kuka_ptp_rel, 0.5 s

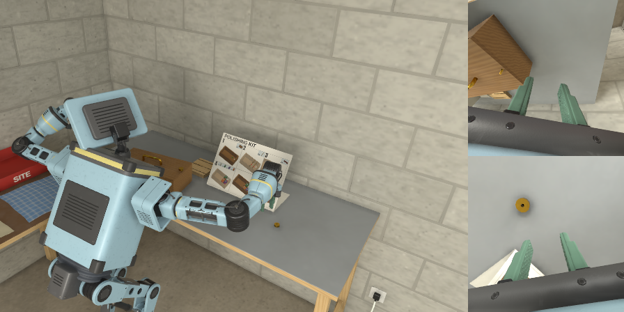R joints 139 83 -95 87 92 -102 -56, 445 -585 91, 0 2 -100, -87 49 1, 43. L joints 143 97 -71 121 111 -95 -1, 377 431 220, 42 -26 -87, 52 85 0, 39. Torso joints 332. Base. Camera -913 -1090 1137, 78 40 -48, 48 -87 6

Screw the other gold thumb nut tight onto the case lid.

R: PTP_REL {A1 2.00, A2 -0.48, A3 -5.91, A4 -10.84, A5 -1.28, A6 3.61, A7 -22.25}
L: PTP_REL {A1 3.85, A2 -0.04, A3 -3.67, A4 0.10, A5 -0.29, A6 -0.38, A7 0.14}
SET_torso({t1 0.9})
